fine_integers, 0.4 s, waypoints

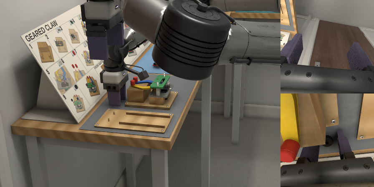R 629 -102 14, 0 0 -100, 1 100 0, 40. L 499 292 315, 0 0 -100, 0 100 0, 94. Camera 148 1203 605, 27 -88 -38, -96 -28 -4
62947,-10186,1449,-119,-31380,37,3956,49904,29204,31480,-9,31414,-8,9400

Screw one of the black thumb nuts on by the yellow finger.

62956,-10197,1475,-130,-31382,41,0,49907,29206,31481,-10,31415,-8,9400
